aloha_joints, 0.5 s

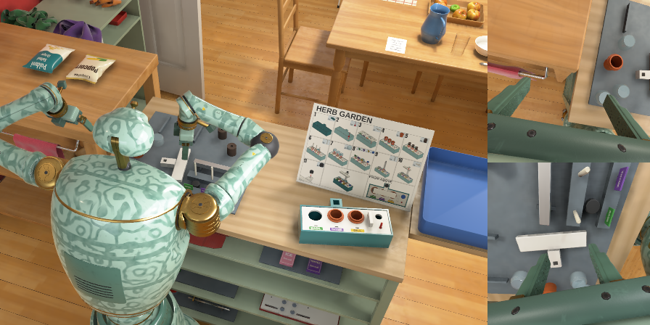R joints 112 24 -81 107 -114 114 118, 454 -38 133, -6 11 -99, -94 -34 2, 59. L joints 144 88 -82 144 152 -127 102, 361 332 226, 44 0 -90, 0 -100 0, 110. Torso joints 194. Base. Camera -709 -620 1391, 67 21 -72, 31 -95 2
[2.517, 1.544, -1.437, 2.516, 2.649, -2.213, 1.787, 1.00, 1.959, 0.411, -1.422, 1.864, -1.993, 1.984, 2.051, 0.53, 0.194, 0.000, 0.000, 0.000]

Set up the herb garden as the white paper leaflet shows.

[2.517, 1.547, -1.437, 2.515, 2.649, -2.212, 1.783, 1.00, 1.918, 0.027, -1.444, 1.498, -2.046, 1.902, 2.144, 0.53, 0.194, 0.000, 0.000, 0.000]
